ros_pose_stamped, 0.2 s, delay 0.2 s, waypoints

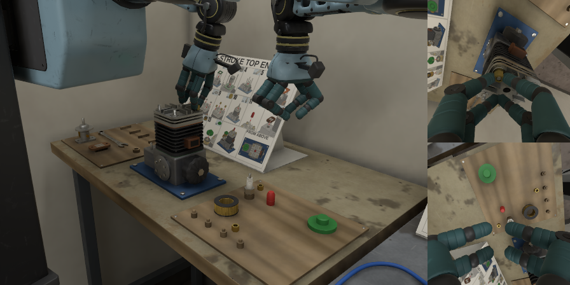R 382 -235 194, 0 1 -100, -87 50 0, 14, tips 19 -15 109, 19 15 109, -19 15 109, -19 -15 109. L 390 24 195, -7 30 -95, -97 -25 -1, 7, tips 19 12 130, 19 -12 131, -19 -6 130, -19 4 131. Base. Camera -278 -561 412, 74 57 -34, 61 -79 0
right_pose: {position: {x: 0.3818, y: -0.2345, z: 0.1945}, orientation: {x: -0.499, y: 0.866, z: 0.002, w: 0.003}}
right_gripper: {position: 0.0142}
right_thumb: {thumb_x: 0.0186, thumb_y: -0.0152, thumb_z: 0.1090}
right_index: {index_x: 0.0186, index_y: 0.0152, index_z: 0.1091}
right_middle: {middle_x: -0.0186, middle_y: 0.0152, middle_z: 0.1088}
right_ring: {ring_x: -0.0186, ring_y: -0.0145, ring_z: 0.1089}
left_pose: {position: {x: 0.3901, y: 0.0236, z: 0.1947}, orientation: {x: -0.782, y: 0.603, z: 0.122, w: 0.098}}
left_gripper: {position: 0.0072}
left_thumb: {thumb_x: 0.0186, thumb_y: 0.0117, thumb_z: 0.1304}
left_index: {index_x: 0.0186, index_y: -0.0117, index_z: 0.1308}
left_middle: {middle_x: -0.0186, middle_y: -0.0060, middle_z: 0.1303}
left_ring: {ring_x: -0.0186, ring_y: 0.0044, ring_z: 0.1305}
base: {forward: 0.0000, left: 0.0000, turn_left: 0.000}

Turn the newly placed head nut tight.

right_pose: {position: {x: 0.3822, y: -0.2344, z: 0.1946}, orientation: {x: -0.493, y: 0.870, z: 0.004, w: 0.003}}
right_gripper: {position: 0.0144}
right_thumb: {thumb_x: 0.0186, thumb_y: -0.0153, thumb_z: 0.1089}
right_index: {index_x: 0.0186, index_y: 0.0151, index_z: 0.1092}
right_middle: {middle_x: -0.0186, middle_y: 0.0143, middle_z: 0.1085}
right_ring: {ring_x: -0.0186, ring_y: -0.0146, ring_z: 0.1081}
left_pose: {position: {x: 0.4061, y: 0.0190, z: 0.1951}, orientation: {x: -0.378, y: 0.913, z: 0.057, w: 0.145}}
left_gripper: {position: 0.0000}
left_thumb: {thumb_x: 0.0186, thumb_y: -0.0007, thumb_z: 0.1244}
left_index: {index_x: 0.0186, index_y: 0.0088, index_z: 0.1208}
left_middle: {middle_x: -0.0186, middle_y: 0.0124, middle_z: 0.1200}
left_ring: {ring_x: -0.0186, ring_y: -0.0139, ring_z: 0.1196}
base: {forward: 0.0006, left: -0.0002, turn_left: 0.000}
